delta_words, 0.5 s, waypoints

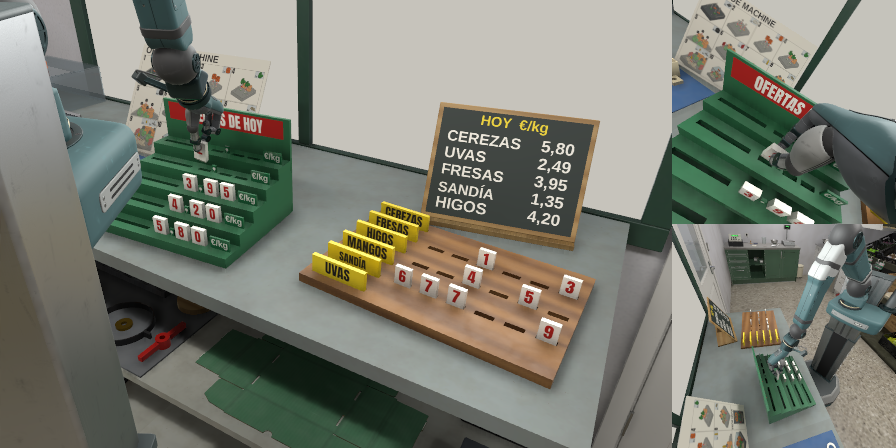R -272 401 1034, -21 97 11, 44 0 90, 0, tips 16 36 124, 16 57 126, 6 45 67. Base. Camera 567, 1 49 87, 100 -2 0

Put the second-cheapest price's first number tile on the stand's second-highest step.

R right 4 down 25 away 5 tipaway 0t500506498i501493498m500499500 B500500500
